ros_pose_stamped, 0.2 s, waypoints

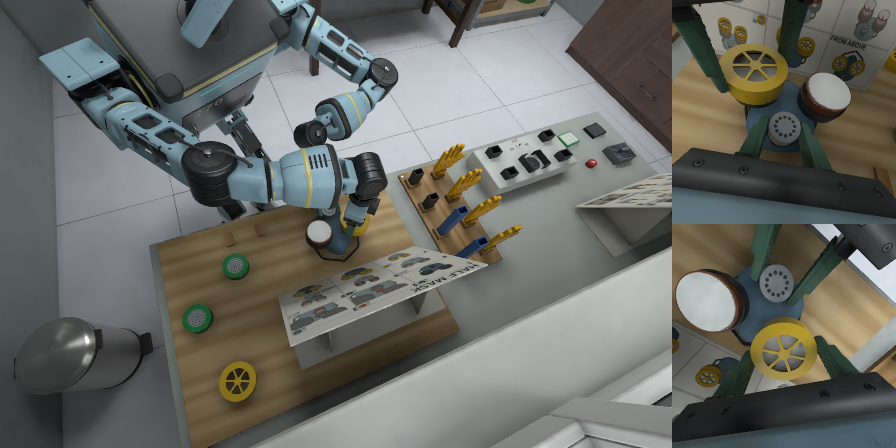R 606 29 107, 1 0 -100, -38 92 0, 82. L 525 10 78, 69 -32 -65, -42 -91 1, 42. Base. Camera 780 -317 839, -24 36 -90, 72 69 8
right_pose: {position: {x: 0.6065, y: 0.0295, z: 0.1068}, orientation: {x: -0.194, y: 0.981, z: 0.001, w: 0.004}}
right_gripper: {position: 0.0817}
left_pose: {position: {x: 0.5253, y: 0.0099, z: 0.0784}, orientation: {x: 0.886, y: -0.193, z: 0.410, w: 0.094}}
left_gripper: {position: 0.0416}
base: {forward: 0.0000, left: 0.0000, turn_left: 0.000}

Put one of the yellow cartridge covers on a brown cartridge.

right_pose: {position: {x: 0.6065, y: 0.0295, z: 0.1048}, orientation: {x: -0.194, y: 0.981, z: 0.000, w: 0.003}}
right_gripper: {position: 0.0719}
left_pose: {position: {x: 0.5253, y: 0.0100, z: 0.0784}, orientation: {x: 0.886, y: -0.193, z: 0.410, w: 0.094}}
left_gripper: {position: 0.0317}
base: {forward: 0.0001, left: 0.0000, turn_left: 0.000}
